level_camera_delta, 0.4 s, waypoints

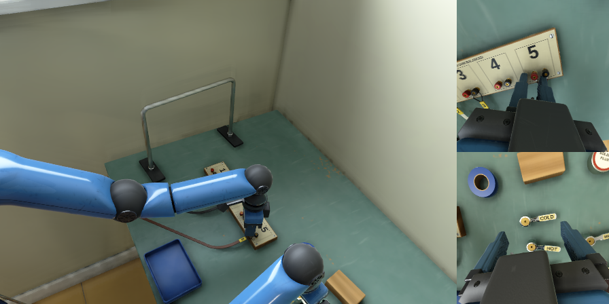R 225 795 334, 25 96 16, 57 -1 -82, 94. L 104 851 548, 0 100 0, 1 0 -100, 21. Camera 888, 3 70 71, 100 -5 0

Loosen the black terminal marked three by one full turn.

R500500500 L499486506500545500500
